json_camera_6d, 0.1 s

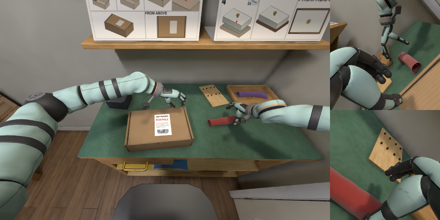R 352 29 579, -1 57 82, -5 -82 57, 81, tips 16 -10 104, 18 89 104, 3 90 105. L 62 -24 523, 39 56 73, -92 27 29, 29, tips 12 -19 104, 18 -60 105, 3 -60 105. Base. Head 0 43. Camera 540, 0 -62 -79
{"right": {"position": [0.352, 0.029, 0.579], "rotation": [-0.999, 0.039, -0.036, -0.053, -0.820, 0.571], "gripper": 0.081, "thumb": [0.016, -0.010, 0.104], "index": [0.018, 0.089, 0.104], "middle": [0.003, 0.090, 0.105]}, "left": {"position": [0.062, -0.024, 0.523], "rotation": [0.036, 0.786, -0.618, -0.920, 0.268, 0.287], "gripper": 0.029, "thumb": [0.012, -0.019, 0.104], "index": [0.018, -0.060, 0.105], "middle": [0.003, -0.060, 0.105]}, "base": [0.000, 0.000, 0.000], "head": [0.001, 0.751]}

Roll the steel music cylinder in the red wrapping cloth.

{"right": {"position": [0.352, 0.029, 0.579], "rotation": [-0.999, 0.039, -0.036, -0.052, -0.820, 0.571], "gripper": 0.081, "thumb": [0.013, -0.009, 0.104], "index": [0.018, 0.087, 0.104], "middle": [0.003, 0.090, 0.105]}, "left": {"position": [0.062, -0.024, 0.523], "rotation": [0.036, 0.786, -0.617, -0.919, 0.269, 0.289], "gripper": 0.029, "thumb": [0.013, -0.019, 0.104], "index": [0.018, -0.059, 0.105], "middle": [0.003, -0.060, 0.105]}, "base": [0.000, 0.000, 0.000], "head": [-0.001, 0.750]}
